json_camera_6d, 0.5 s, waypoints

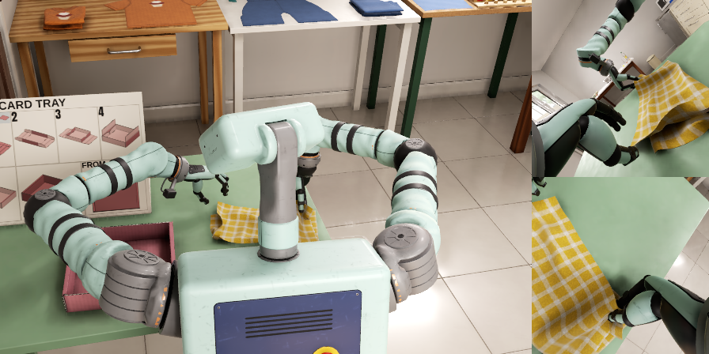R 87 79 1553, 2 98 -22, -9 22 97, 0, tips 13 33 105, 19 40 105, 2 39 106. L -127 47 1545, 27 71 65, -87 47 -15, 37, tips 12 -15 104, 18 -64 106, 3 -64 106. Base. Camera 972, 3 -82 -57
{"right": {"position": [0.087, 0.079, 1.553], "rotation": [-0.996, 0.000, -0.087, -0.085, 0.219, 0.972], "gripper": 0.000, "thumb": [0.013, 0.033, 0.105], "index": [0.019, 0.040, 0.105], "middle": [0.002, 0.039, 0.106]}, "left": {"position": [-0.127, 0.047, 1.545], "rotation": [0.412, 0.529, -0.742, -0.870, 0.471, -0.147], "gripper": 0.037, "thumb": [0.012, -0.015, 0.104], "index": [0.018, -0.064, 0.106], "middle": [0.003, -0.064, 0.106]}, "base": [0.000, 0.000, 0.000]}

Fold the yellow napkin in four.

{"right": {"position": [0.088, 0.079, 1.553], "rotation": [-0.996, 0.000, -0.087, -0.085, 0.220, 0.972], "gripper": 0.000, "thumb": [0.014, 0.049, 0.100], "index": [0.017, 0.031, 0.101], "middle": [0.004, 0.033, 0.102]}, "left": {"position": [-0.125, 0.056, 1.553], "rotation": [0.404, 0.530, -0.746, -0.864, 0.489, -0.120], "gripper": 0.037, "thumb": [0.012, -0.015, 0.104], "index": [0.018, -0.065, 0.106], "middle": [0.003, -0.064, 0.106]}, "base": [0.000, 0.001, 0.000]}
